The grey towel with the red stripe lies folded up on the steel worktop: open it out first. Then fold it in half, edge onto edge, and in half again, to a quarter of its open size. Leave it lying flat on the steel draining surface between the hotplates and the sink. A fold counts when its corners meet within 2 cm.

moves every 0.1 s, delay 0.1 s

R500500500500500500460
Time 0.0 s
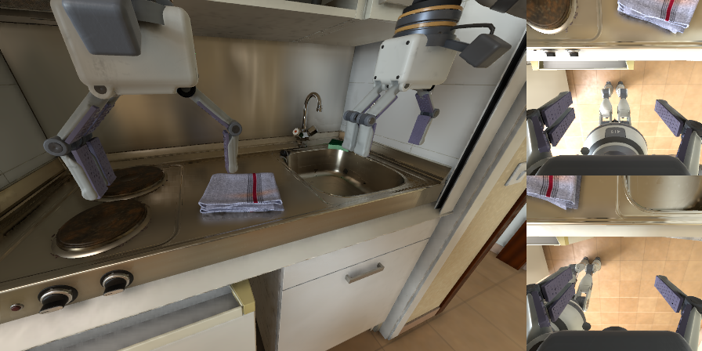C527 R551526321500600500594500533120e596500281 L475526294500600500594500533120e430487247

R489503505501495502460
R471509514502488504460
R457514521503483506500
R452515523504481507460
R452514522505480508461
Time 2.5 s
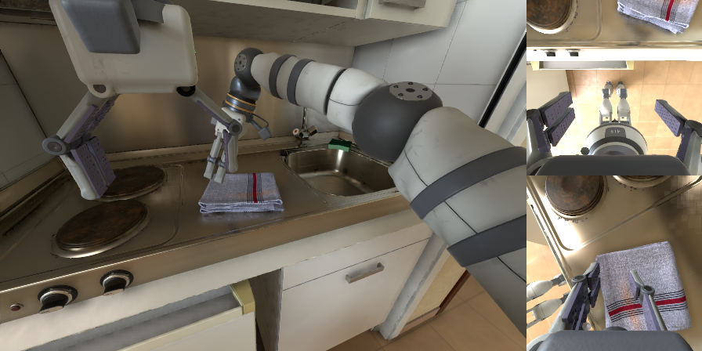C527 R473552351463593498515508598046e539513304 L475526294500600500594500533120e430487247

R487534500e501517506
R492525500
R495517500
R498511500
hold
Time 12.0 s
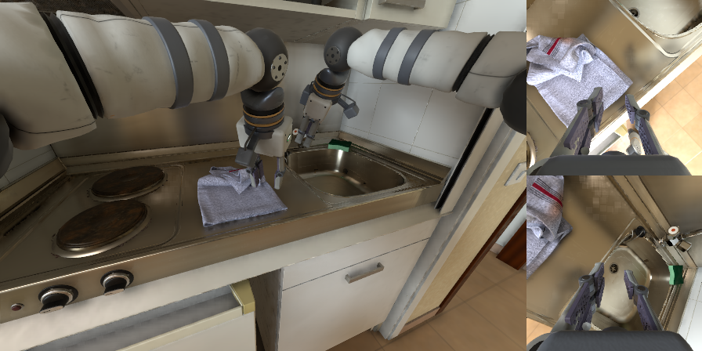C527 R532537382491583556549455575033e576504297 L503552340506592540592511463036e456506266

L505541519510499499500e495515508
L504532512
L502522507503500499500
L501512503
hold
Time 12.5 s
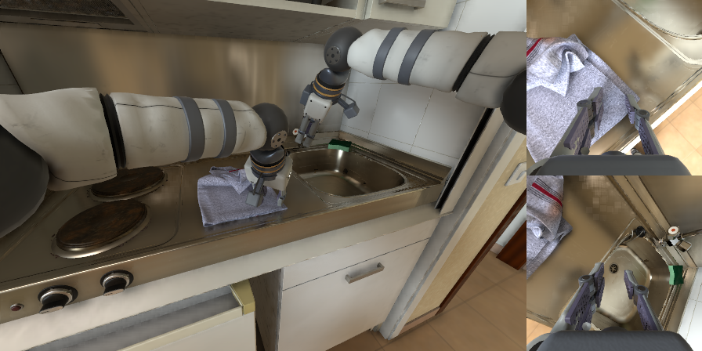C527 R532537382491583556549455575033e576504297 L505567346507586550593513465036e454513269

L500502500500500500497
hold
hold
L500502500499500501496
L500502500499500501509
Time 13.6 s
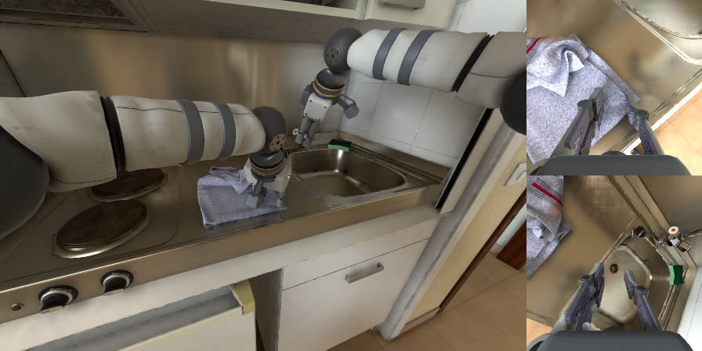C527 R532537382491583555549455575033e576504297 L505568346507586550593513465035e454514269

L501501500500500502490
L501501500501500502490
L501501500501500502490
L500501500501500503490
L500501500501500503490
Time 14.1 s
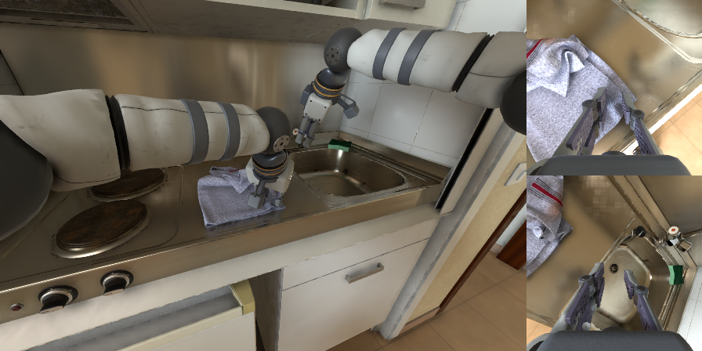C527 R532537382491583555549455575033e576504297 L505568346505586551592516465025e455513269

L501501500501500503490
hold
L500501500500500501496
hold
L500501500500500500492
hold
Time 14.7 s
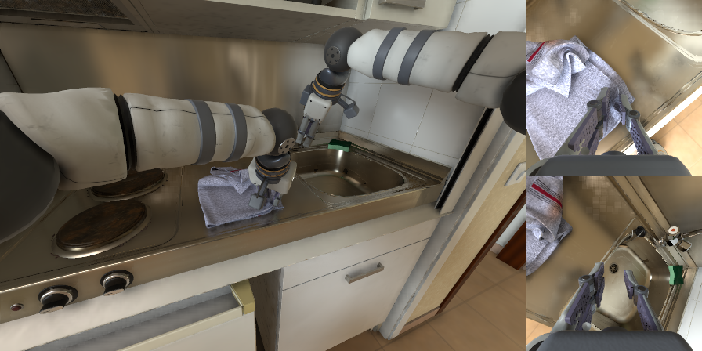C527 R532537382491583556549455575033e576504297 L505568346502585552592519465015e457513269

hold
hold
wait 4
L500500500
L500499500
L500498500500500500495
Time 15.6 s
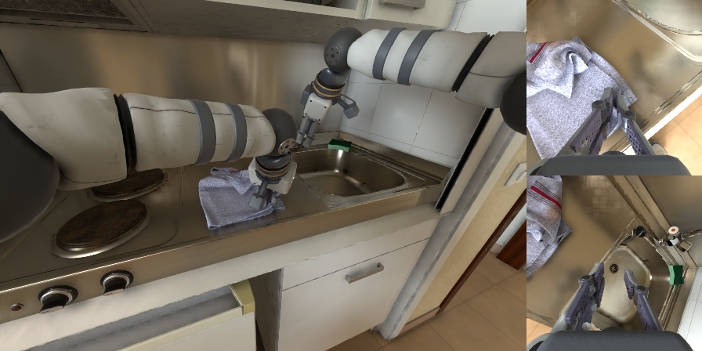C527 R532537382491583555549455575033e576504297 L505568346502585552592519465005e457513269

L500498500
hold
hold
hold
hold
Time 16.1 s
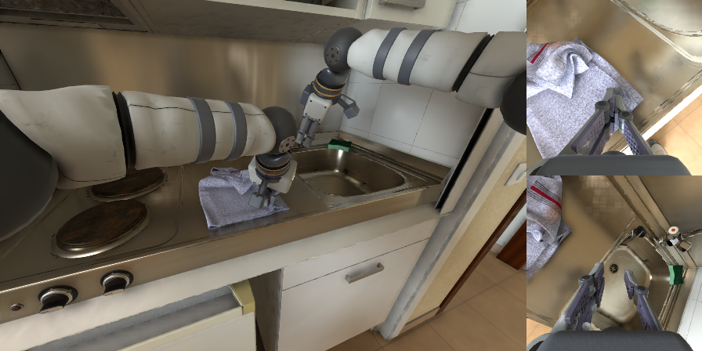C527 R532537382491583556549455575033e576504297 L505567346502585552592519465000e457512269

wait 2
L500499500
hold
L500496500
L500490499
L500481498
L500473496
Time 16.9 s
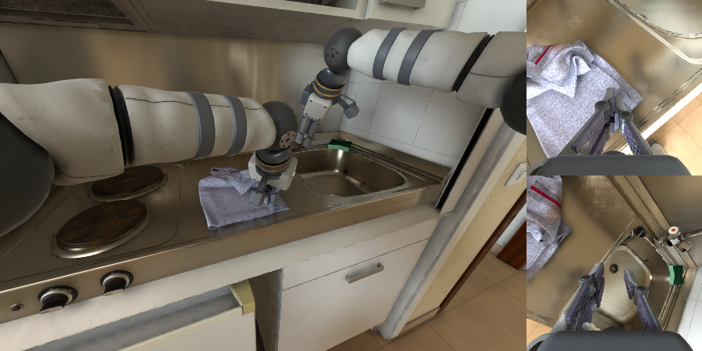C527 R532537382491583555549455575033e576504297 L505564346502585552592519465000e457512268

L500476497
L500487498
hold
hold
hold
L500502501498500498540
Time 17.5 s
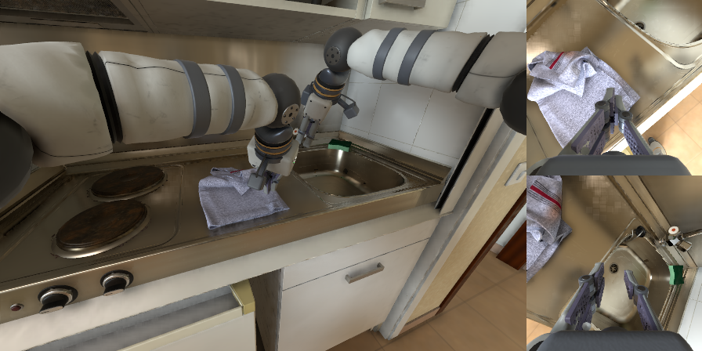C527 R532537382491583555549455575033e576504297 L505557345502585552592519465000e457508266

L499504503496501497540
L499505504495501497540
L499505503496501497540
L500505503496501497540
L498507503496501497540
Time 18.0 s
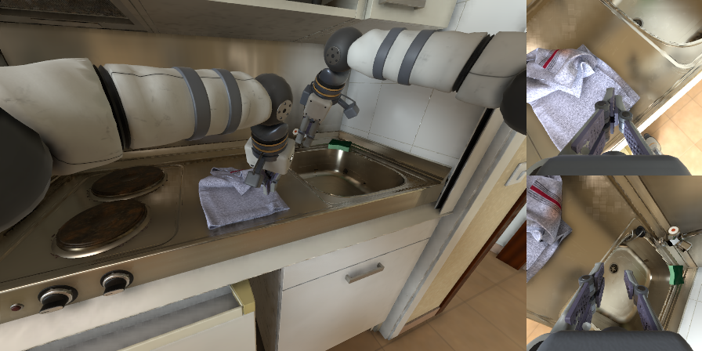C527 R532537382491583555549455575033e576504297 L505558346506588547592514463002e457511268

L499514501497501498522
L499520499
L500521499
L500517501e497508504
L501511502e498509503
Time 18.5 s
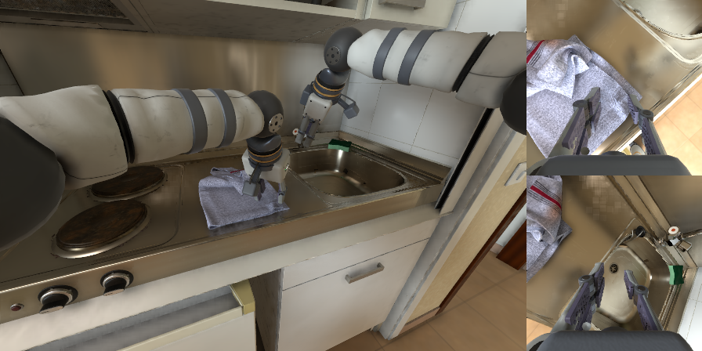C527 R532537382491583555549455575033e576504297 L504565346509590544592510462044e456515270

Le499506502
hold
hold
hold
L499503500500500500492
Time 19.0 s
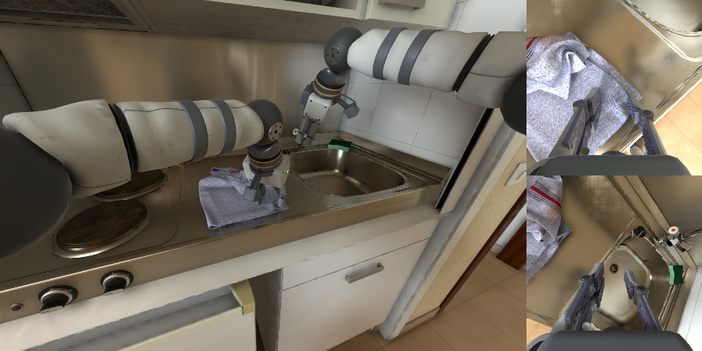C527 R532537382491583555549455575033e576504297 L505568347509590544592509461044e456517271

L499503500499500499490
L499503501499500499490
L500502501500500501490
L500502500501500503490
L500502500501500504490
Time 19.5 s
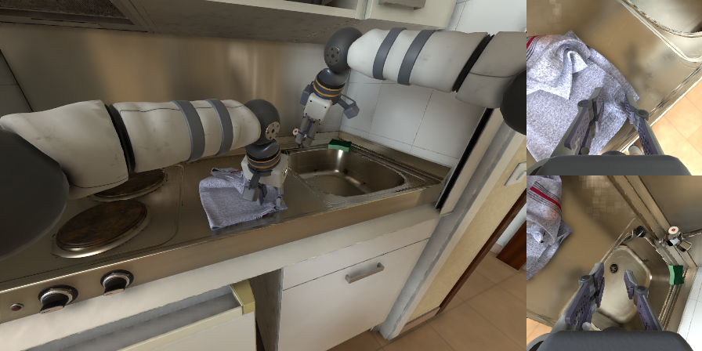C527 R532537382491583555549455575033e576504297 L505568347511590543592508461035e455517271

L500502500502500505490
L501502500502500505490
L501502500502500505490
L501503500501500504490
L500503500500500502490
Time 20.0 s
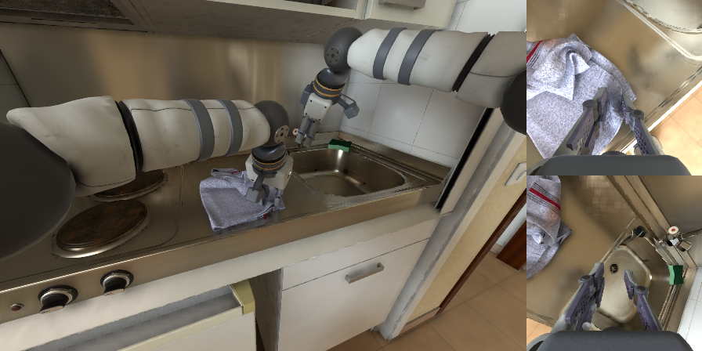C527 R532537381491583556549455575033e576504297 L505568347505589546591515462022e457516270

L499502500500500501493
hold
hold
hold
L500501500500499500495
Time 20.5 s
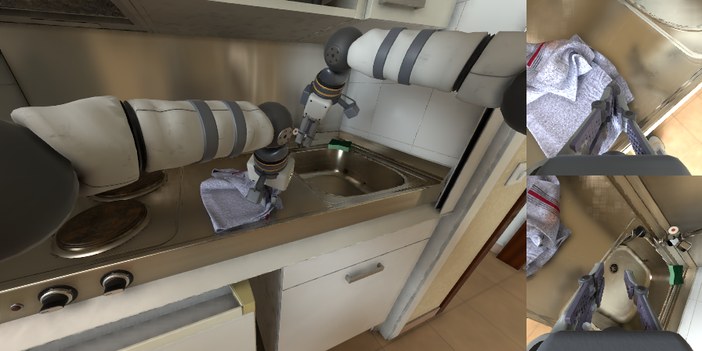C527 R532537381491583556549455575033e576504297 L505568347503589546591517462006e458515270

hold
hold
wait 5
L500497500
L500492499
L500483498
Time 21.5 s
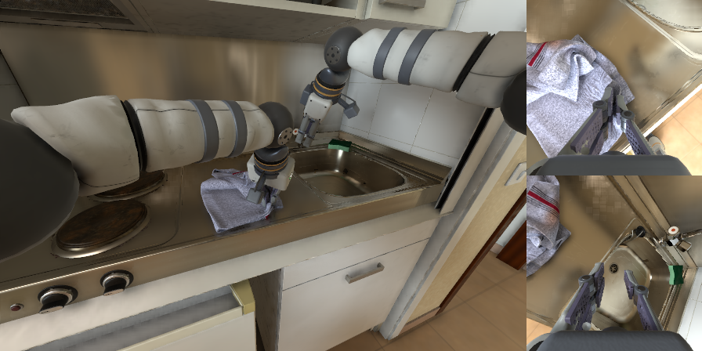C527 R532537381491583555549455575033e576504297 L505567347503589546591517462003e458515270

L500473497e501492497
L500473497e502495499
L500485498
hold
hold
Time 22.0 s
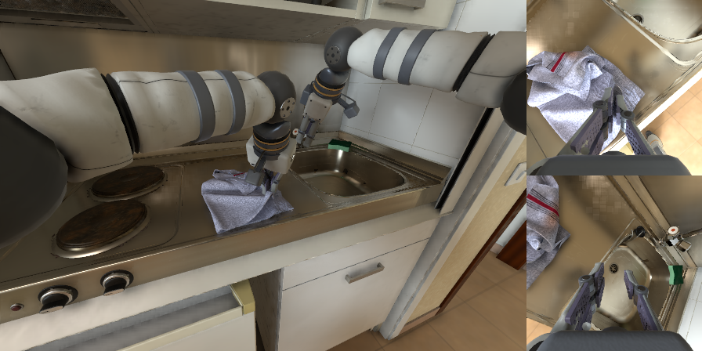C527 R532537382491583556549455575033e576504297 L505558345503589546591517462003e458513269

hold
hold
R490503489496499501508 L485488493497498498500
R480506478493498501500 L469476485494496496500
R472506470491497501500 L457469480492494494500
R471507468490497502500 L456472479491494494500e460486491
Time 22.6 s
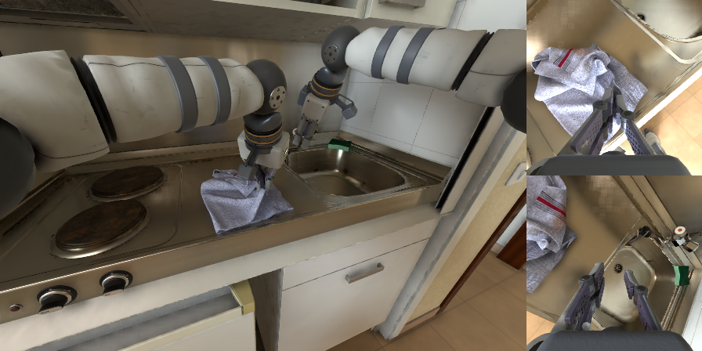C527 R528538378490585552549459577033e575503296 L499554343504590544592514464003e452509267

R470508466490497503500 L455479481493494495500
R468509464489497503500e493499502 L453486481495494496500
R465508461488497503500e490499503 L454493482499494498500
R464510459487497503500e489499503 L456499484502494500500
R464511459487496503500e486499504 L457505486504495501500
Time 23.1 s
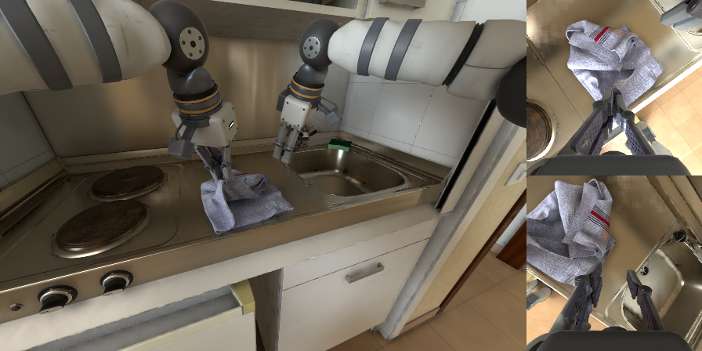C527 R513541361484592536546474585041e573502296 L478544334507592537596503473003e431503261

R463509458487496503500 L457506487505495502500
R463510458487496503500 L456509487504496502500
R463510458487496503500 L456510487504496502500e464504478
R463510459487496503500 L457510487504496501500e464508477
R464509460488497503500 L460510488504495501500e469508478
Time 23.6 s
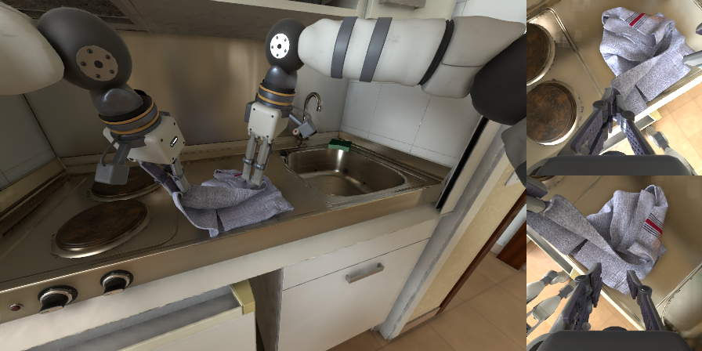C527 R496546340479596515542495591041e566501298 L456547327502589545598508480003e411502250

R477508473492498502500 L473508491
R490502489 L489501496501499501500
hold
R500500501
hold
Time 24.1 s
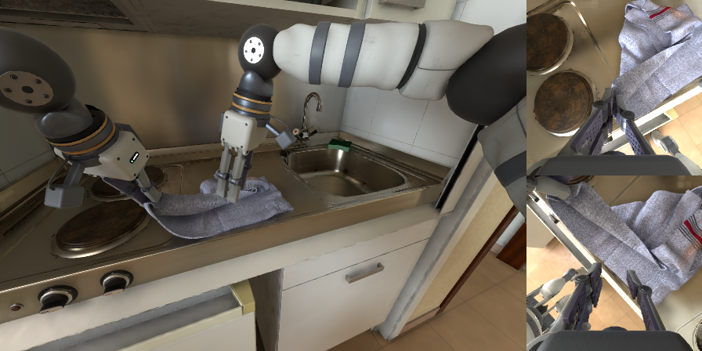C527 R486549329476597504539506592041e560501298 L445550323500587549598509484003e402504243

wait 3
R500500500
hold
R500501500
R495515500500502500500
R490532501500505500500
R487542500500507500500e493513509
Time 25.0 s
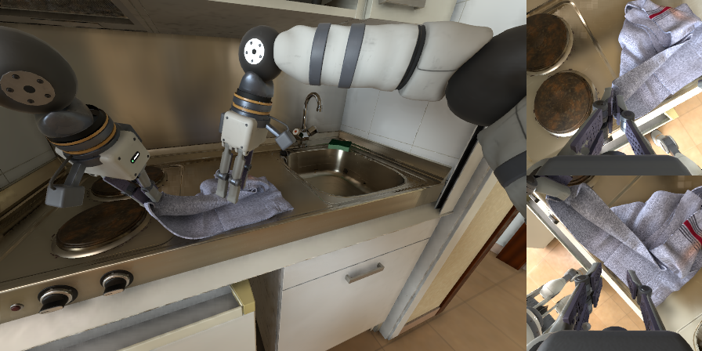C527 R485550330476597504540506592041e560501299 L446550324500587549598509484003e402504244

R488541501500506501500
R491533500500504501500 L500500500
R495523500
R498512500
R500505500
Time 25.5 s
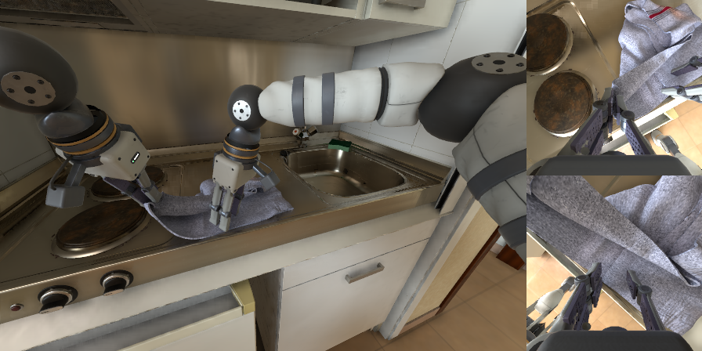C527 R480568330476597506547506588041e557507302 L446550324500587549598509484003e402504244

R501501500500500500497
R500501500500500500508
hold
hold
hold
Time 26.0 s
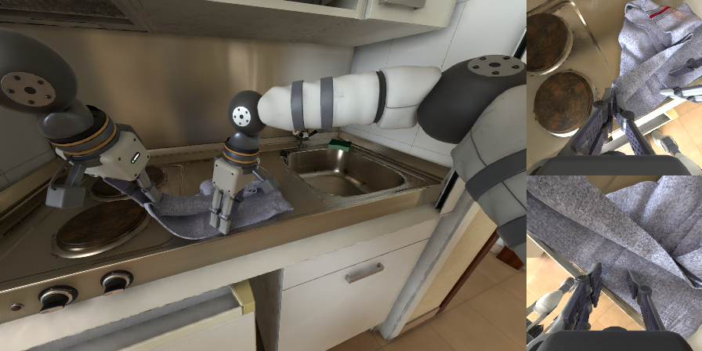C527 R480569330476597506547506588040e557507302 L445550324500587549598509484003e402504244

hold
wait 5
R500501500501500499492
R500502500502500499490
R500502500502500499490
R500501501500500500500
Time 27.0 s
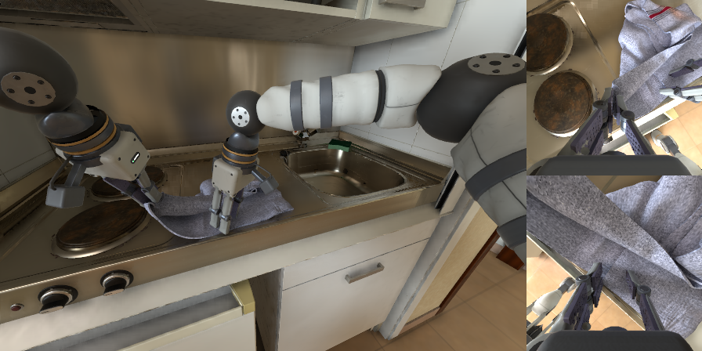C527 R480569330477597508547504588039e557507302 L445550324500587549598509484003e402504244

R500501501498500501490
R500501501496500502490
R501501501496500502490
R501501500497500502491
R500500500498500501497
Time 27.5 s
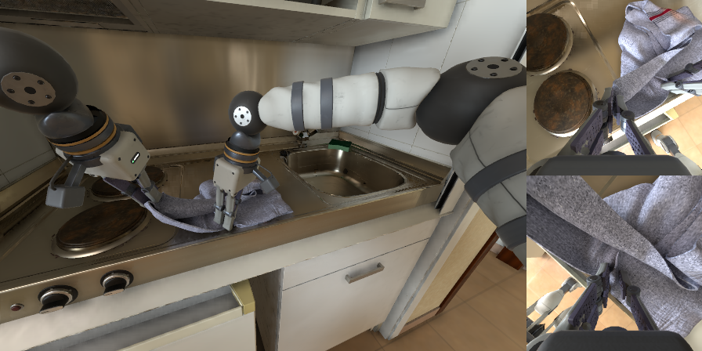C527 R480569330475597505547508588011e557508303 L445550324500587549598509484003e402504244

hold
hold
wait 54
R500500500
R500497500
R501491500
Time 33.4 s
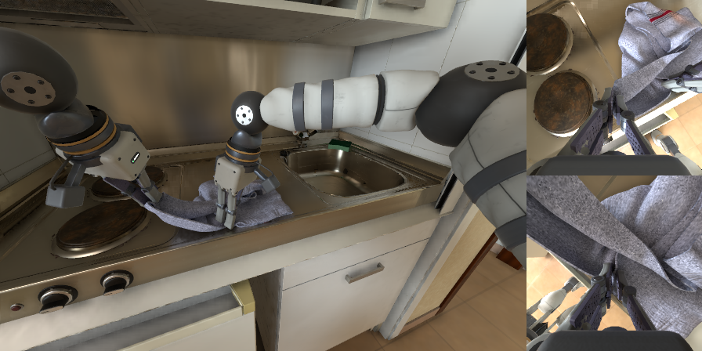C527 R480569330474597503547510588007e558508303 L445550324500587549598509484003e402504244

R501482500
R502473500
R501474499
hold
R500497500
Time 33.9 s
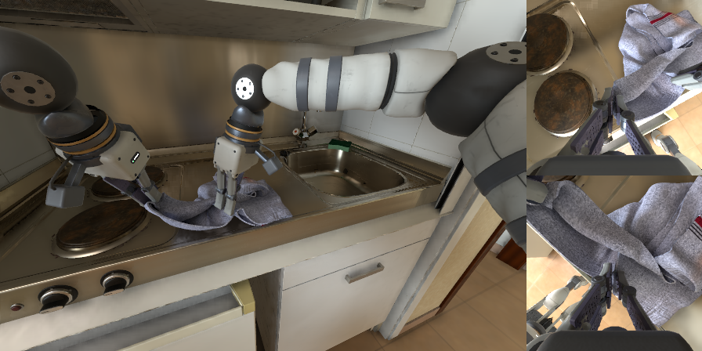C527 R481559330474597503547510588007e558505301 L445550324500587549598509484003e402504244

hold
hold
hold
R499510500e501507504 L497501499
R497520500500501500500 L494502497
R498524500 L492503495
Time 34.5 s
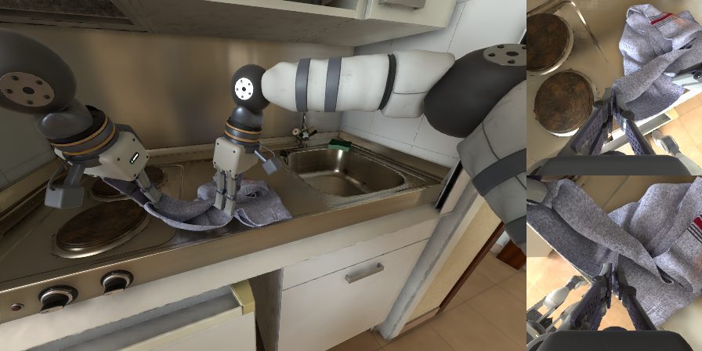C527 R481562330474597503547510588007e558505301 L445550323500587549598509484003e402504244

R499519500500500500513 L491502494
R500511500 L490502494
L490502494
L490503494
L490503493
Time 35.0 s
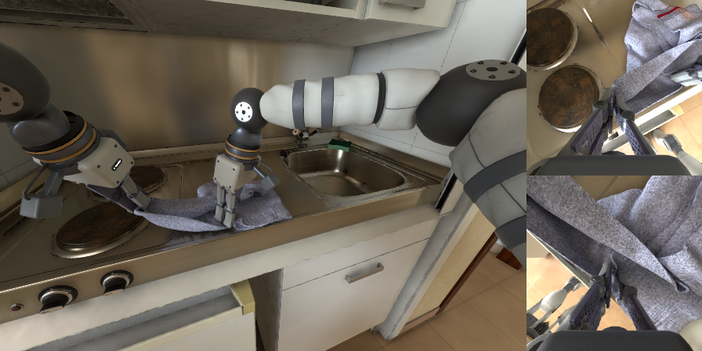C527 R480568330474597503547510588016e558508303 L440552320500587549598509484003e399505240

L489503493
R500499500 L489503493
L489503493
L489503494
L490503494
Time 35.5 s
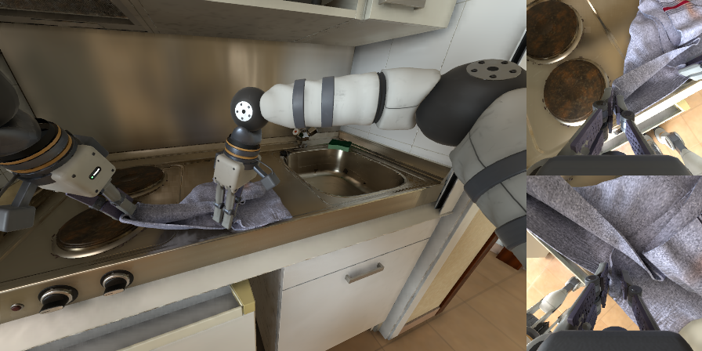C527 R480568330474597503547510588020e558508303 L435553317500587549598509484003e395507236

L492502495500499500500
L495501497
hold
hold
hold
hold
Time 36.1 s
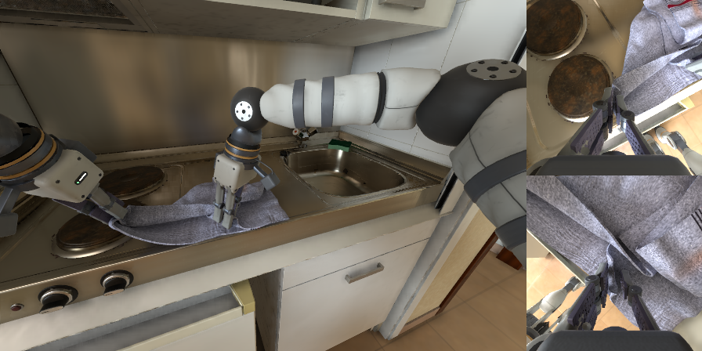C527 R480568330474597503547510588020e558508303 L432554316499587549598509485003e393508233

hold
R501501498500500500480
R502501497
R502501497
hold
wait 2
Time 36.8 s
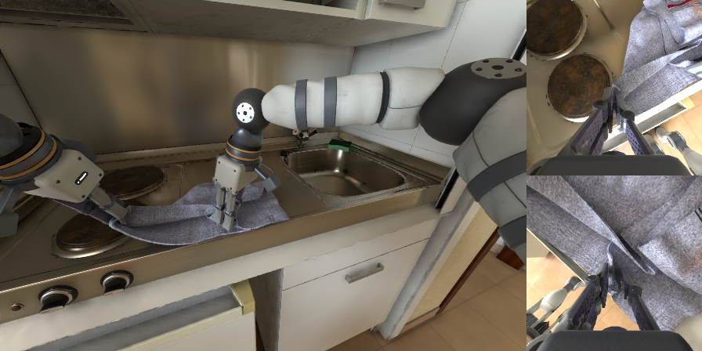C527 R481568329474597503547510588017e558508303 L432554316499587549598509485003e393508233

R501499500
R501497500
R502492501
R503487502
R507478504
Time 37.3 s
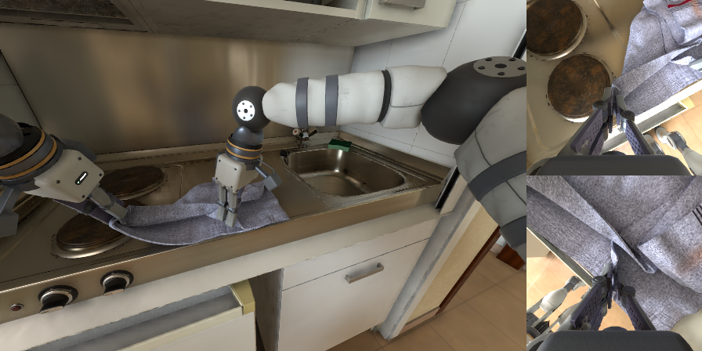C527 R481567329474597503547510588004e559507302 L432554316499587549598509485003e393508233

R509474505
R507480504
R503492502
hold
hold
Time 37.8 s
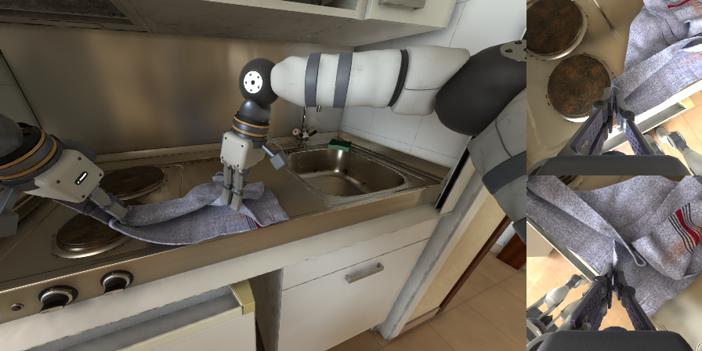C527 R484558331474597503547510588004e560504301 L432554316499587549598509485003e393508233

hold
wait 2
R508489513504511508500 L495491501506491495500e494503492
R516478526507521515500e537499492 L490481502512482490500e490503484
R522470534509528520500e545499489 L487474502516477487500e489502479
R522471535509528520500 L486474502516477487500e491501480
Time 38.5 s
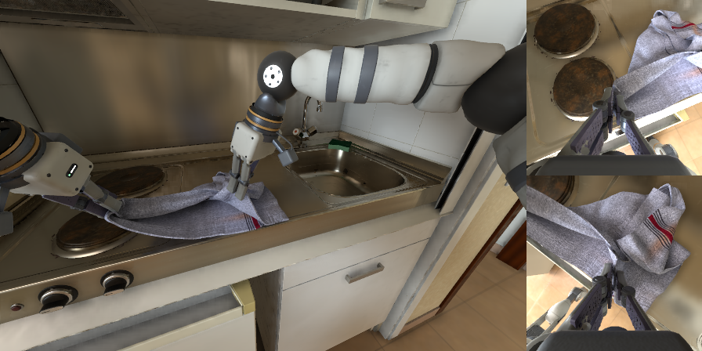C527 R488553337464592514561512579004e567504299 L430549316499582558600501501003e391508230

R521470536509528519500 L485474502516477487500e493501483
R522471535509528519500 L486475502515477486500
R522470534509528519500 L486474503515476486500
R522470534509528519500e521500488 L485474504516476486500
R521470535509528519500e515503493 L485475505516477487500
